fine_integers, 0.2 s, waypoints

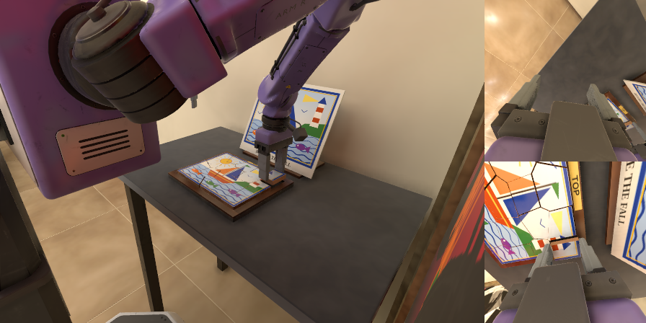R 440 -171 847, 0 0 -100, 100 -7 0, 54. L 460 260 950, 0 0 -100, 53 -85 0, 94. Base. Camera -75 -531 1179, 66 60 -44, 68 -73 2
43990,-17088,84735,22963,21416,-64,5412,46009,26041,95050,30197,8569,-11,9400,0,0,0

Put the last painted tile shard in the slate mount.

43951,-16946,84063,22950,21400,-2,4435,46011,26033,95048,30196,8569,-10,9400,19,0,0
